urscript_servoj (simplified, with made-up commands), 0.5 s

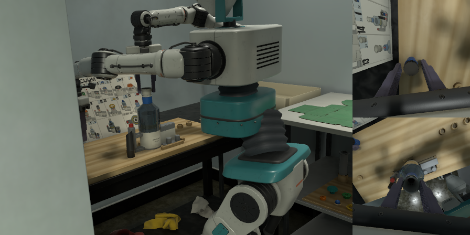R joints 115 0 -95 84 -65 88 -55, 392 74 249, 0 0 -100, -67 -74 0, 42. L joints 90 15 -108 36 104 -80 -72, 639 222 66, 0 0 -100, -100 3 0, 52. Torso joints 294. Base. Camera -576 1148 512, 59 -76 -25, -80 -60 -6
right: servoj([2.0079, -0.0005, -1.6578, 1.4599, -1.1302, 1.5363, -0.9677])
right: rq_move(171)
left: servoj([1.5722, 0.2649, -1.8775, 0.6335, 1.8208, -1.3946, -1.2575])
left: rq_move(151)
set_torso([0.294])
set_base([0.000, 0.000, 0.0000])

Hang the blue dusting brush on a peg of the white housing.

right: servoj([2.0084, 0.0009, -1.6540, 1.4602, -1.1271, 1.5410, -0.9751])
right: rq_move(151)
left: rq_move(255)
